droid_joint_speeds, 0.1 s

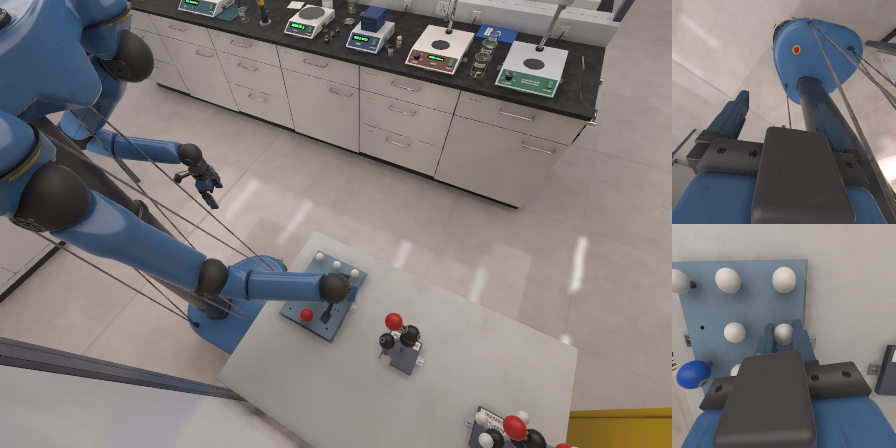R joints 8 17 75 19 -88 -76, 566 -207 50, 12 32 -94, 93 -37 0, 25. L joints -1 -60 135 0 -75 1, 81 215 63, 0 0 -100, 0 -100 0, 94. Torso joints 804. Base. Camera 576 -557 1002, -3 54 -84, 100 -5 -6

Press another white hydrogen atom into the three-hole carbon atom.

[0.01, 0.00, 0.26, 0.00, -0.25, 0.08, 1.00, 0.00, 0.00, 0.00, 0.00, 0.00, 0.00, 0.00, 0.000, 0.000, 0.000, 0.00]
